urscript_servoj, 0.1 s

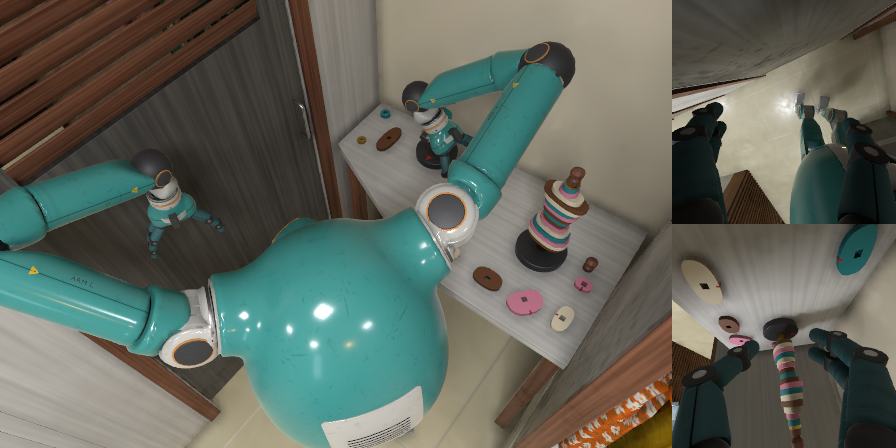R joints 117 85 -129 118 -77 94 -76, 266 -436 172, -47 -40 -78, 53 -84 11, 55, tips 0 -36 146, 12 35 146, -12 35 146. L joints -6 140 33 137 -53 66 -29, 266 244 277, 6 8 -99, 6 -99 -8, 126, tips 0 75 145, 12 -74 147, -12 -74 147. Torso joints 485. Base. Camera -391 37 1113, 56 -10 -82, -32 -94 -10
servoj([2.0413, 1.4770, -2.2482, 2.0591, -1.3479, 1.6426, -1.3268]) # right
rq_move(144) # right
set_thumb([0.000, -0.036, 0.146]) # right
set_index([0.012, 0.035, 0.146]) # right
set_middle([-0.012, 0.035, 0.146]) # right
servoj([-0.1131, 2.4363, 0.5766, 2.3888, -0.9199, 1.1475, -0.4987]) # left
rq_move(0) # left
set_thumb([0.000, 0.075, 0.145]) # left
set_index([0.012, -0.074, 0.147]) # left
set_middle([-0.012, -0.074, 0.147]) # left
set_torso([0.485])
set_base([0.000, 0.000, 0.0000])

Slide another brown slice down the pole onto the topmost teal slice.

servoj([2.0400, 1.4816, -2.2500, 2.0578, -1.3524, 1.6410, -1.3327]) # right
set_thumb([0.000, -0.037, 0.146]) # right
set_index([0.012, 0.036, 0.147]) # right
servoj([-0.1142, 2.4440, 0.5827, 2.3889, -0.9145, 1.1444, -0.4948]) # left
set_base([0.002, 0.024, -0.0178])
